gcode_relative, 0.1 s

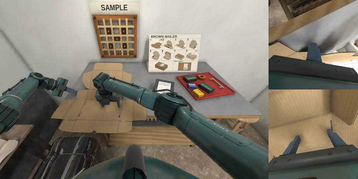R 512 138 866, 17 -1 -98, -4 -100 0, 85. L 620 390 871, 33 -60 -73, 76 -29 58, 0. Base. Head 0 42. Camera 110 -2 1350, 74 0 -67, 0 -100 0

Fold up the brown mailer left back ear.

T1 G91 G1 X0.0 Y0.0 Z0.0 A0.0 B0.0 C0.0 S85.9
T2 G91 G1 X-6.7 Y-5.9 Z6.9 A0.6 B0.4 C-1.8 S0.0
